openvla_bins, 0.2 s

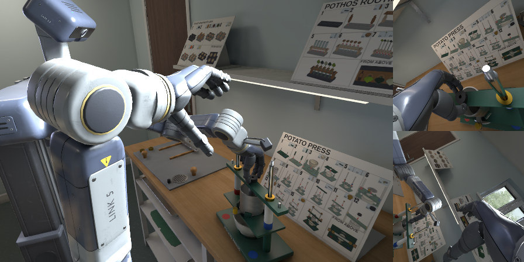R 23 -21 421, 61 48 63, 10 -84 54, 96, tips 15 -12 123, 21 106 124, 4 106 125, -13 107 122, -28 104 102. L 181 148 792, 5 93 36, -69 29 -67, 30, tips 15 -24 124, 24 -70 125, 6 -68 125, -10 -42 56, -22 -42 51. Base. Camera 675, -6 -93 -37

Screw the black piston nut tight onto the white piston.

128 128 128 128 128 128 255 128 128 128 128 128 128 128 128 128 128 128 128 128 128 128 128 128 128 125 68 103 68 128 124 128 128 131 128 128 131 128 128 130 136 129 130 135 128 128 128
